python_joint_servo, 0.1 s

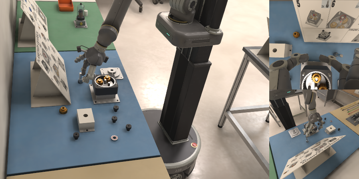R joints -20 42 -7 119 42 -6 75, 614 104 125, 41 -2 -91, -14 -99 -4, 30, tips 0 -28 158, 30 125 157, 0 25 160, -30 124 157. Torso joints 884. Base. Camera 960 1364 1044, -37 -72 -59, -92 37 12
arm.servo_j([-0.353, 0.725, -0.120, 2.084, 0.734, -0.105, 1.308])
arm.gripper.move(0.030)
arm.move_thumb(0.000, -0.028, 0.158)
arm.move_index(0.030, 0.125, 0.157)
arm.move_middle(0.000, 0.025, 0.160)
arm.move_ring(-0.030, 0.124, 0.157)
torso.move(0.884)
base.move(0.000, 0.000, 0.000)

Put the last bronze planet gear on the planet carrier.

arm.servo_j([-0.287, 0.733, -0.068, 2.027, 0.762, -0.055, 1.347])
